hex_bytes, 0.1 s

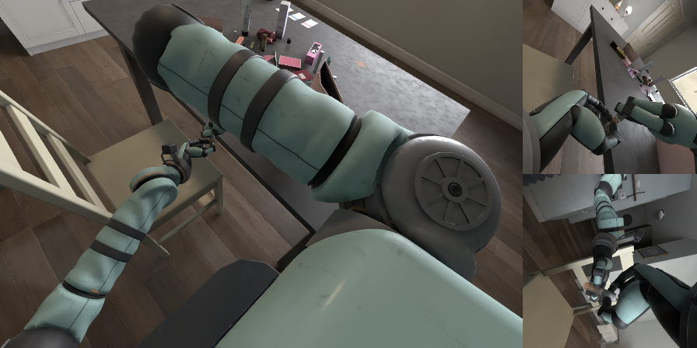R -80 454 384, -56 80 20, -72 -35 -59, 1, tips 15 29 90, 16 47 91, 6 38 53. L -67 471 372, 85 8 52, 50 -45 -74, 0, tips 15 -29 91, 15 -46 92, 5 -38 53. Camera 542, 11 85 51, 99 -13 0

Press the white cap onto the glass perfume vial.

7F38027F9800800800FFF800800800800800800800800800800800800800800800FFF800800800800800800800800800
